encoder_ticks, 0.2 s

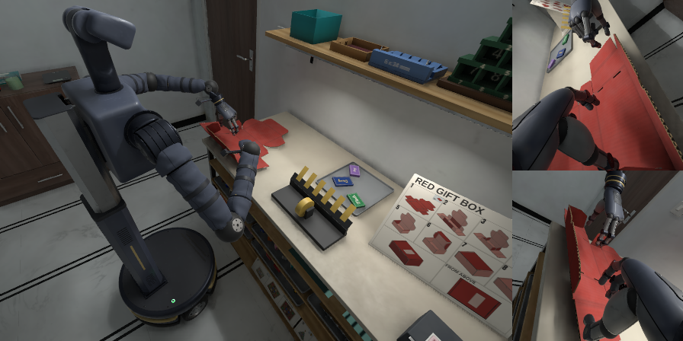R joints 9 44 -20 121 64 -55 -21, 458 -150 77, 18 24 -95, 56 77 30, 34, tips 15 12 118, 15 79 116, 6 44 74, -10 40 65, -22 39 59. L joints 70 36 -79 91 91 -56 -41, 549 68 93, 13 3 -99, -5 100 3, 90, tips 15 6 124, 24 -99 125, 7 -99 126, -10 -40 66, -21 -39 60. Torso joints 711. Base. Camera -146 -823 807, 53 52 -67, 71 -70 2
2148,2552,1825,3423,2780,1424,1811,34,15,12,118,15,79,116,6,44,74,-10,40,65,-22,39,59,2846,2459,1147,3080,3079,1406,1577,90,15,6,124,24,-99,125,7,-99,126,-10,-40,66,-21,-39,60,711,0,0,2048

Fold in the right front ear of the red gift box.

2136,2556,1832,3425,2783,1435,1810,40,15,9,116,15,84,116,5,44,74,-10,41,66,-21,39,60,2812,2439,1115,3044,3053,1460,1555,90,15,6,125,24,-99,126,7,-99,126,-10,-40,66,-21,-39,60,711,0,0,2048
